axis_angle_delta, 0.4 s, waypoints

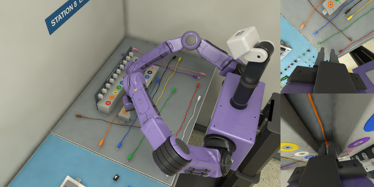R 623 -244 24, 15 -54 -83, 99 6 14, 11. L 440 159 232, 0 0 -100, -76 -64 0, 21. Base. Camera 149 740 1149, 27 -59 -76, -91 -42 0

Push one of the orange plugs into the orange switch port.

right position: -0.1 3.5 7.6; rotation: 0.83 -0.54 -0.11 25.9; gripper: 0.0
left position: 0.0 0.0 0.0
base: 0.0 0.0 0.0
